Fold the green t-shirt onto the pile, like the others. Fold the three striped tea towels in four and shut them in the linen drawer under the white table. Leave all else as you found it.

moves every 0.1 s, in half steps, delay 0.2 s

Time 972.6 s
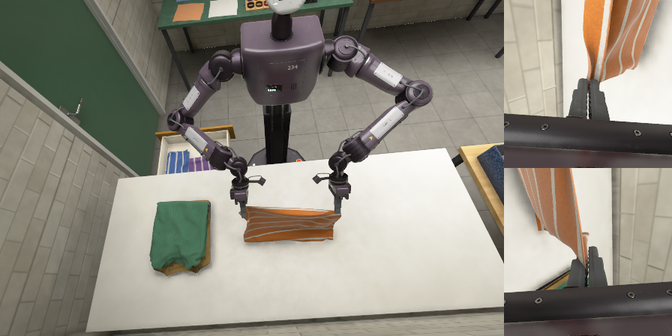C564 R474744312503572430503430428002e407702408 L570747315503572431498570572002e635677401

R498542544 L499540542503500500500
R499542545503500500500 L499540542
R498538547503500500500 L498538544503502500500
R498540547503500500500 L499538545503502500500
R498542547 L499540545503500500500e501504504
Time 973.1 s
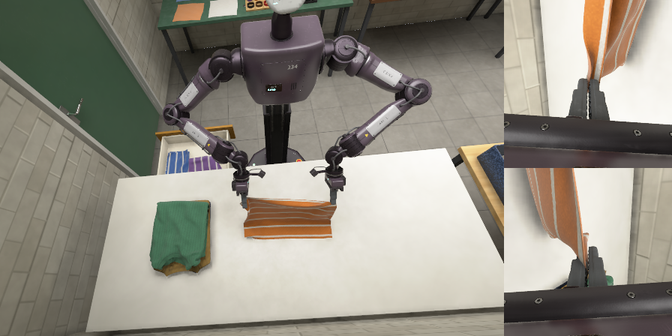C564 R474754325502574433503433426002e402699415 L570758327503574433497567574002e637679406

R498546547503500500500 L498542544
R498548547 L499544542
R499546545 L499544542
R499546548 L498544544
R499546548 L499544545503500500500
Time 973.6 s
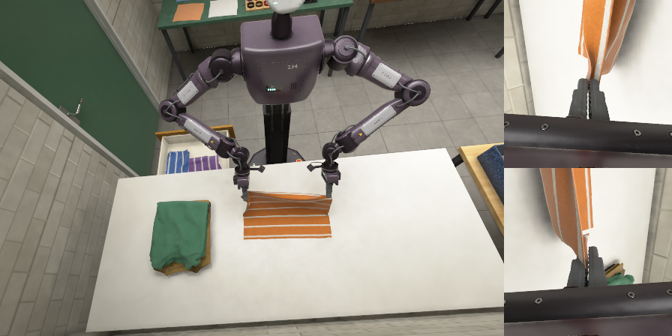C564 R473767337502576435503435424002e399697419 L569769339502576435497565576002e638681408

R498546547500500500500 L499544545
R499546545 L498544544
R498546544 L498542541
R499544542 L499542540e485518487
R499544542 L501542538
